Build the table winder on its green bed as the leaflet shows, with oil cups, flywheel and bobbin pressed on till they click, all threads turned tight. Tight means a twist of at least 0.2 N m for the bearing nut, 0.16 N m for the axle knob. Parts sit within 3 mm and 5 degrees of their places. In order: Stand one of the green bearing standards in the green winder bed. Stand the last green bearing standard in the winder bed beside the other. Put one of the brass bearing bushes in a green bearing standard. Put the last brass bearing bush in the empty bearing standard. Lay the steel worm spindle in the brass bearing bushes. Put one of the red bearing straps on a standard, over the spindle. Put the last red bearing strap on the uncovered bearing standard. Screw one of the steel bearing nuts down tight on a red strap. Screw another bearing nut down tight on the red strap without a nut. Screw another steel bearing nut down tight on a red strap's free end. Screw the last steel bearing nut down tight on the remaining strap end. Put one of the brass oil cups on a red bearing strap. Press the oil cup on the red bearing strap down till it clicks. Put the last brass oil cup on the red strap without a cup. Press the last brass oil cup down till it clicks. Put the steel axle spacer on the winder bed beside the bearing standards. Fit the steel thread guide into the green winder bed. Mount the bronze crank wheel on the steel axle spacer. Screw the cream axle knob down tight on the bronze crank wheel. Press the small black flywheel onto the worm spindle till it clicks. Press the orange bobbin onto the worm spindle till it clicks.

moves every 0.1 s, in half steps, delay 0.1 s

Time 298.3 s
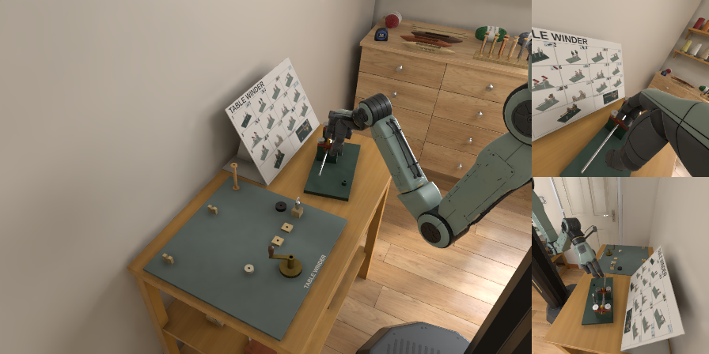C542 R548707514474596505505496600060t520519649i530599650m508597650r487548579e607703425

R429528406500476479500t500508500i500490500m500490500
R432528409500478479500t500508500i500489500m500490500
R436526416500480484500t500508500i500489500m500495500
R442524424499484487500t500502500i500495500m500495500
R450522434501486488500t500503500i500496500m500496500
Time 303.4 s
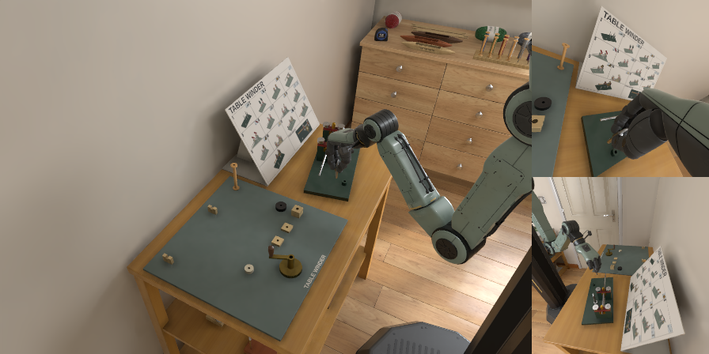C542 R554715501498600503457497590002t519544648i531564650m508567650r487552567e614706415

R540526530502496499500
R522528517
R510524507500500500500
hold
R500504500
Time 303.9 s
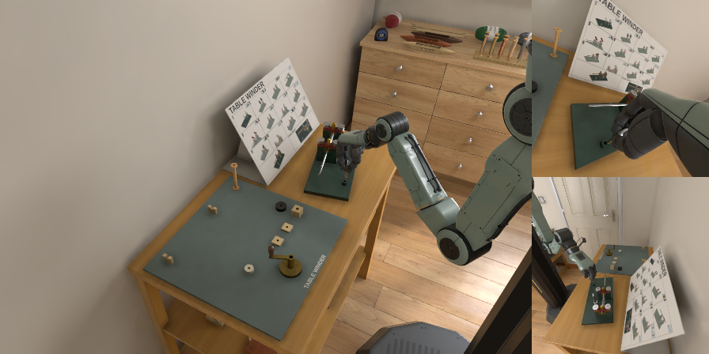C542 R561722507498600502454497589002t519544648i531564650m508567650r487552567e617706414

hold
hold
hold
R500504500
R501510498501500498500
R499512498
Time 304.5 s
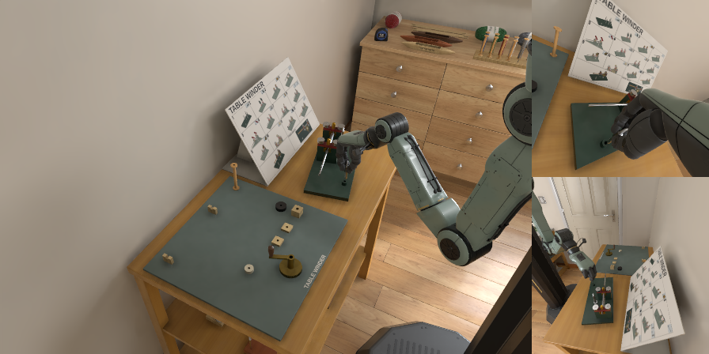C542 R561723506498600503454497589002t519544648i531564650m508567650r487552567e617706413

R498510499
R500508500
hold
R500504500
hold
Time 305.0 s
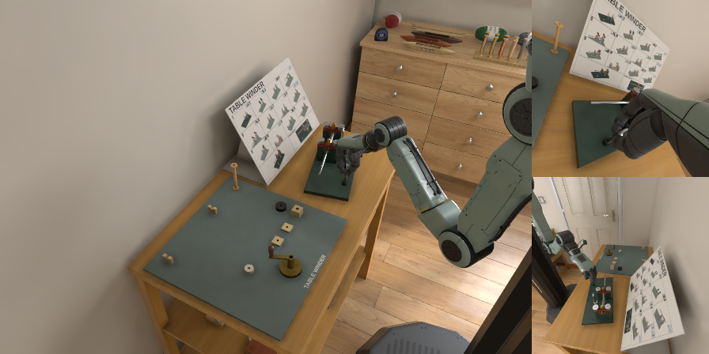C542 R561725506499600503454497589002t519544648i531564650m508567650r487552567e617706412

R500502500
R500504500
R500506500
R500500500
hold
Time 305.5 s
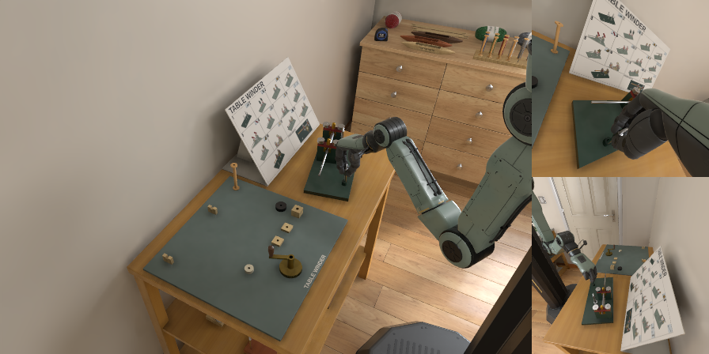C542 R561726506499600503454497589002t519544648i531564650m508567650r487552567e618706412

hold
hold
hold
hold
R500492500
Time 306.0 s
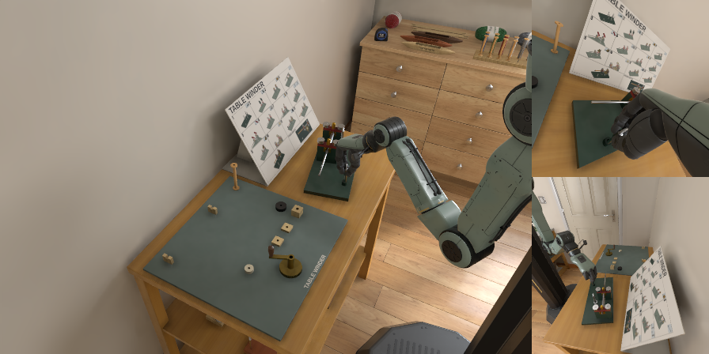C542 R561726506499600503454497589002t519544648i531564650m508567650r487552567e617706412

R500484500
R500488500
hold
hold
hold
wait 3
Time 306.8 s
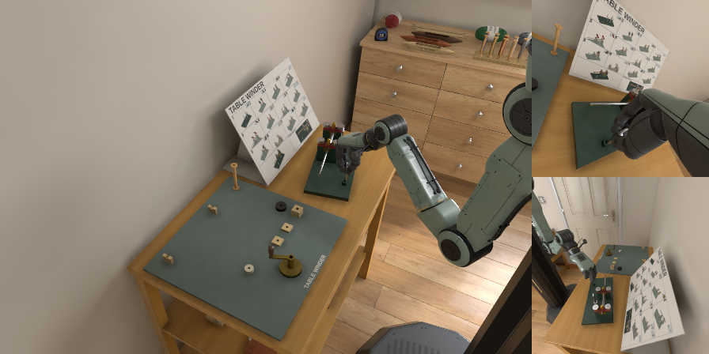C542 R561724506499600503454497589002t519544648i531564650m508567650r487552567e617706413

hold
R500502500
R500504500
R500506500500502500500
R500506500
R500506500
R500506500t502511497i498493497
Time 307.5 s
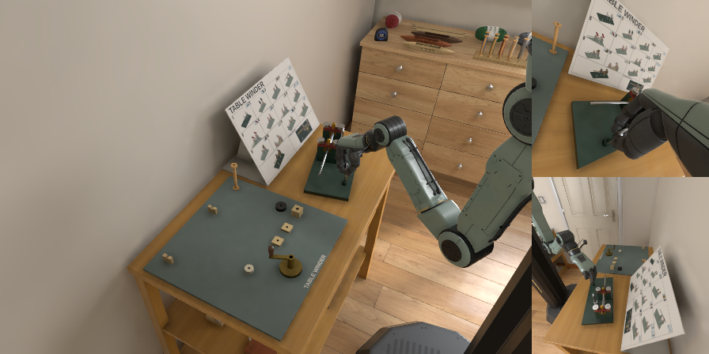C542 R561725506499600503455497589002t519544648i531564650m508567650r487552567e617706412

R500504500
R500502500
R500504500
R500506500
R500500500
hold
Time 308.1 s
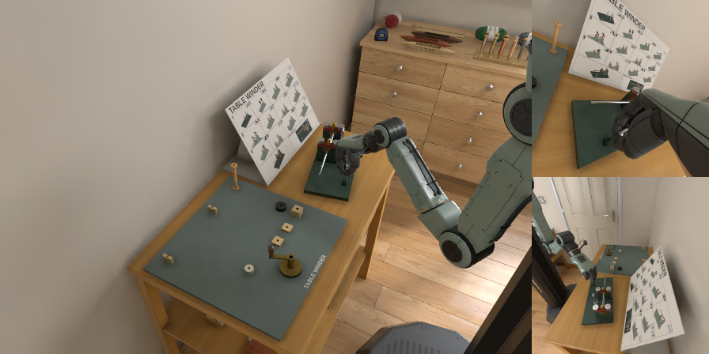C542 R561726506499600503455497589002t519544648i530564650m508566650r487552567e618706412

hold
hold
hold
hold
R500496500
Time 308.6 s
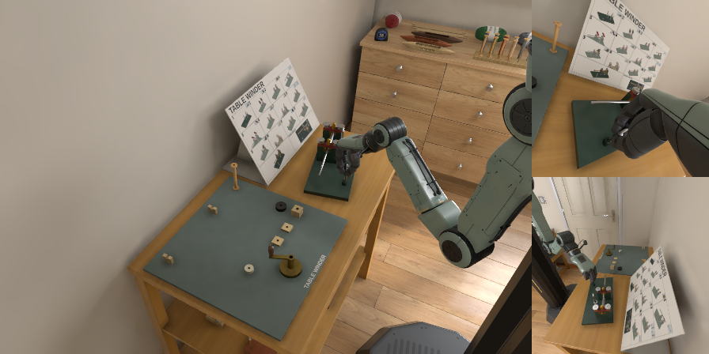C542 R561726506499600503455497589002t519544648i530564650m508566650r487552567e617706412

R500492500
R500492500
hold
hold
hold
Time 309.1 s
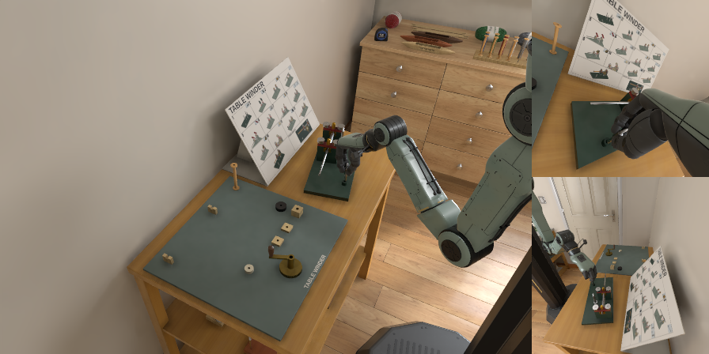C542 R561724506499600503455497589002t519544648i530564650m508566650r487552567e617706412

hold
R499498502500498500500
R499500502
R499504502
R500506500
R500506500
R500504500
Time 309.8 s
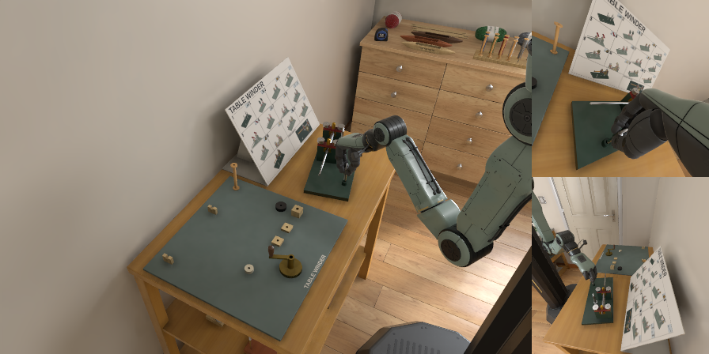C542 R561725507499600503454497589002t519544648i530564650m508566650r487552567e617706412

R500504500
hold
R500504500
R500506500
R502508501
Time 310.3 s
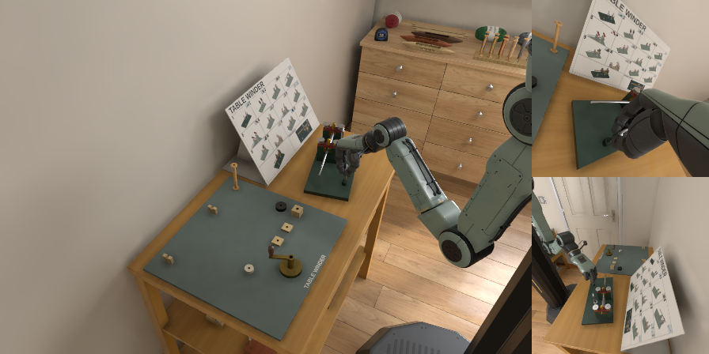C542 R561727507499600503454497589002t519544648i530564650m508566650r487552567e618706412

hold
R500502500
Rt502509498i499494498m500496498
Rt502507498i499495498
hold
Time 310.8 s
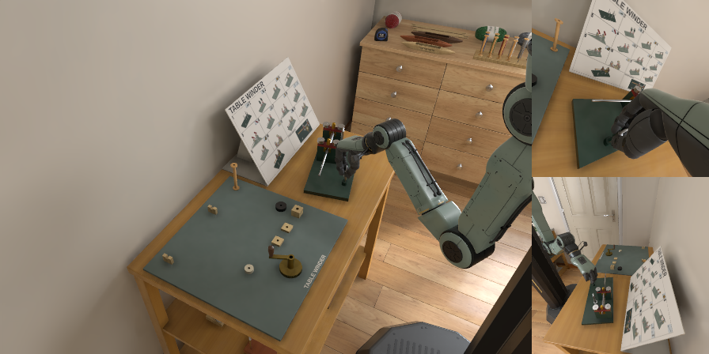C542 R561728507499600503454497589002t519544648i531564650m508566650r487552567e618706411

R500502500
R501510498m500497498
R501518498
R500520500
R500518500
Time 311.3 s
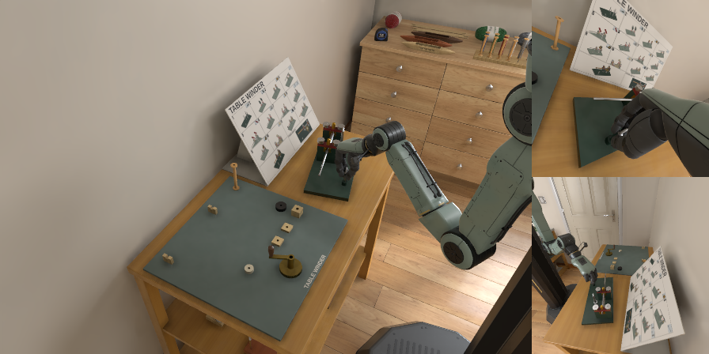C542 R561730507499600503454497589003t519543648i531564650m508567649r487552567e618706410

R500514500
R502510501
hold
R500502500
Rt501509498i498494498m500496499
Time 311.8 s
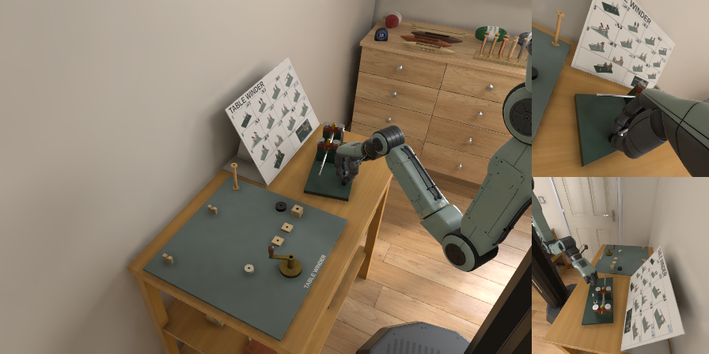C542 R561733507499600503454497589003t519543648i531564650m508567649r487552567e619706409

Rt501508498i499495498m500497499
Rt501506499i499496499
R499500502t500502499i500499499m500499499
R499498504t500499500i500501500m500500499
R498498506m500501500
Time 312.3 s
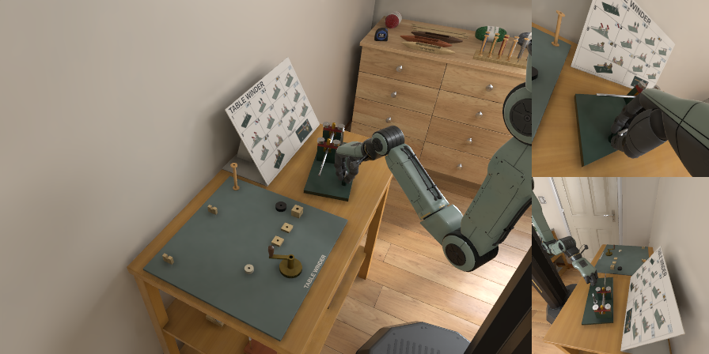C542 R561733507499600503454497589004t519543649i531564650m508567649r487552567e619706410

Rt500499500i500501500m500501500
R499500504i500501500m500502500
R499496504t500498499i500504500m500504500
R499488502t500495499i500510500m500508500r500498504
R500478500t500491499i500512500m500509500r500499506
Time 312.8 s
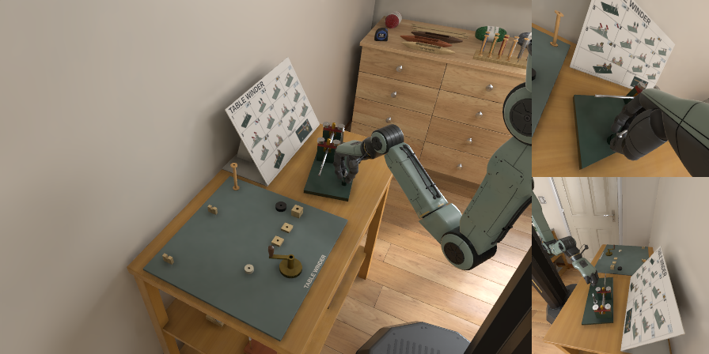C542 R561733508499600503454497589010t519539649i531567650m508569649r487552567e618706411

R500464500t500493500m500507501r500499506
R498454499t500497500r500499506
R498458499t500502500r500498505
R500468500498500499500r500498505
R500482500t500502501
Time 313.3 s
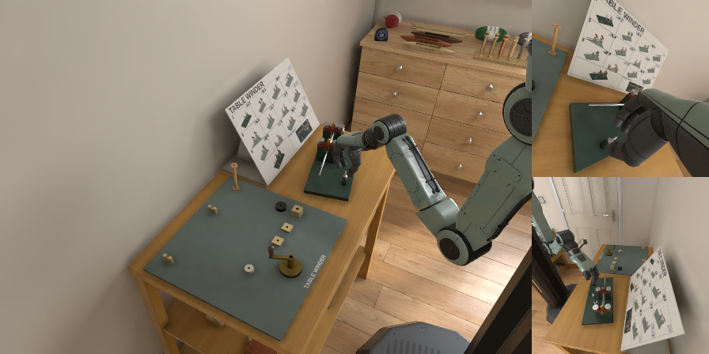C542 R561723508499600503454496589028t519532648i531579650m508579650r487549577e616706414

hold
R500500500
hold
Ri500501501
Rt500494501i499508502m500495496
Rt500479502i497524503m499481481
Rt500465501i493535501m499473459
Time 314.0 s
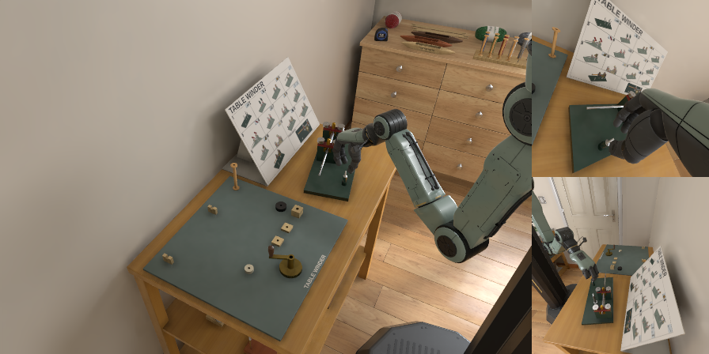C542 R561721508499600503454497589028t519532649i531581651m508577649r487548580e616706415

Rt501465498i490535496m500481454
Rt500474496i493521495m501497466
Ri496509497m501501483
Rm500501492
hold
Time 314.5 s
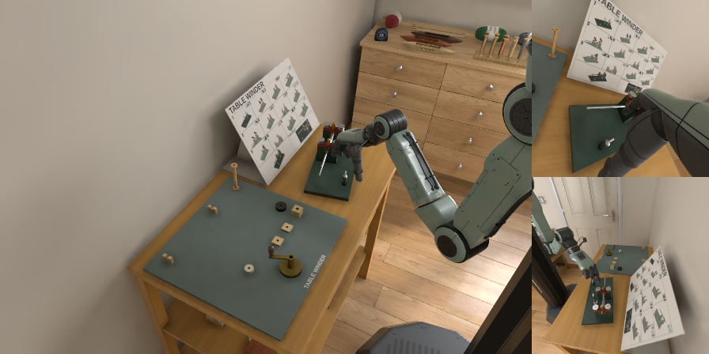C542 R561721508499600503454497589082t519488648i520625649m508553592r487548580e616706415

Rt500502501i499498501
Rt500505501i499495501
Rt500509501i499492501
Rt500511501i500491501
Rt500509500i500490500
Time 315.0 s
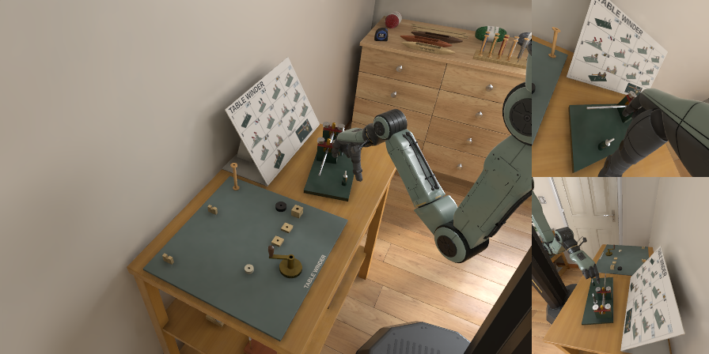C542 R561721508499600503454497589073t519493648i519617650m507553590r487548580e616706415

Rt500506500i500490500
Rt500503498i500490500
Rt500503498i500490500
Rt500507500i500490500
Rt500509500i500490500
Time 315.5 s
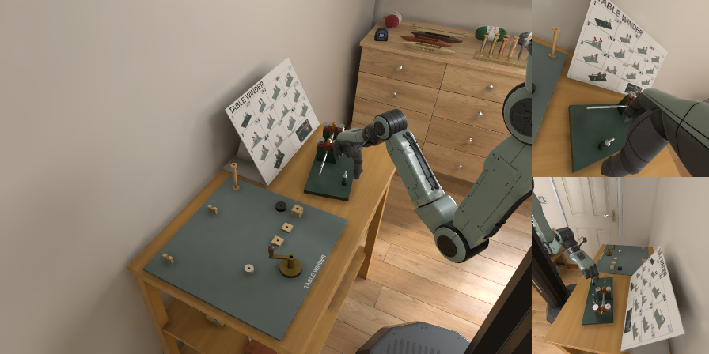C542 R561721508499600503454497589054t519504648i519600650m507553590r487548580e616706415

Rt500510500i500490500
Rt500511500i500489500
Rt500511500i500489500
Rt500511500i501490500
Rt500510500i500495500
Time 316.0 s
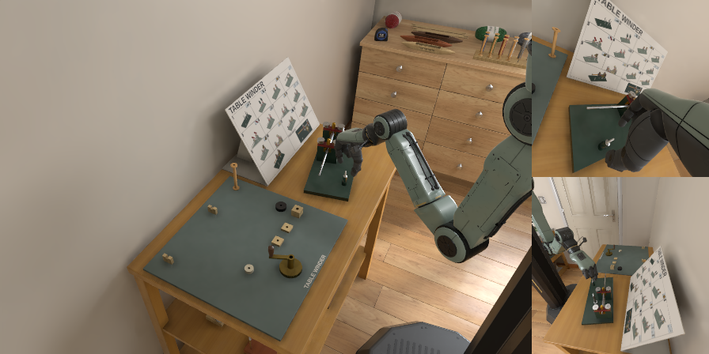C542 R561721508499600503454497589029t519520649i520584650m507553589r487548580e616706415

Rt500510500i500496500
Rt501500500i500497500
Rt501503499i501492498m500500499r500500498
Rt500502500i500499500m501500500r500501500
Rt500504500m500500501r500500501
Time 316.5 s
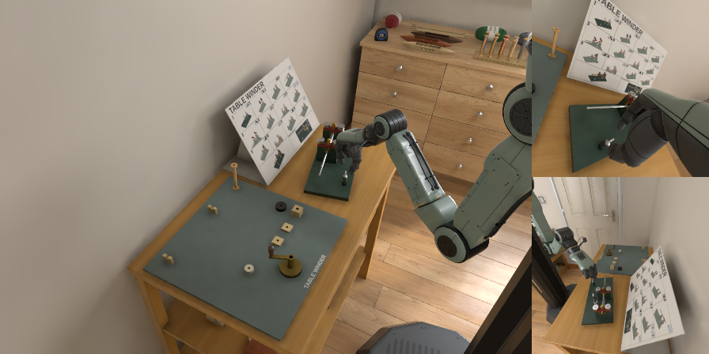C542 R561721508499600503454497589016t520529648i521576649m508553589r487548579e616706415

Rt500503501m500500501r500500501
Rt500504499i500496499m500500499r500500499
R500504500500498500500t500502500i500501500m500500501r499500500
R502522499499492502500i500501500m500500501r500500501
R503538497501484502500m500500501r500500501
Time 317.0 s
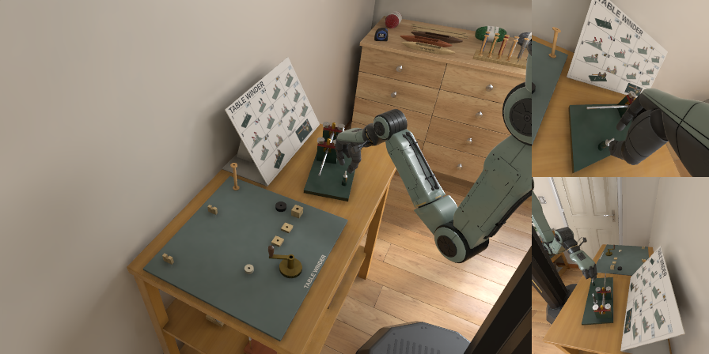C542 R561721508499600503454497589011t520534648i521577650m508552589r486548579e616706415

R503544497502486501500
R502542499500492500500
R501534498500496500500
R500522500
R500510500
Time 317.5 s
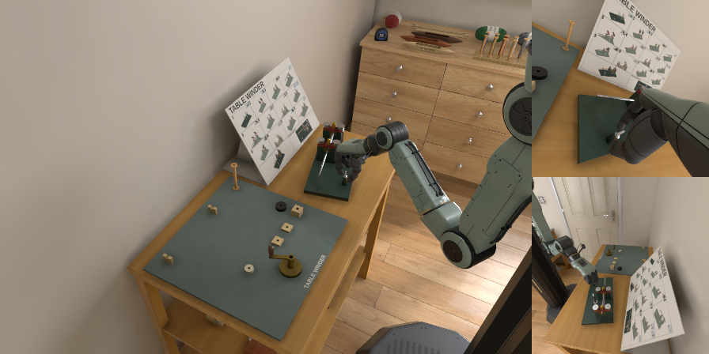C542 R561732507498600503445497584013t520534649i521579650m508552590r486548580e619706411

hold
hold
hold
Rt500504500i500497500
Rt499505500i500495500
Rt499505500
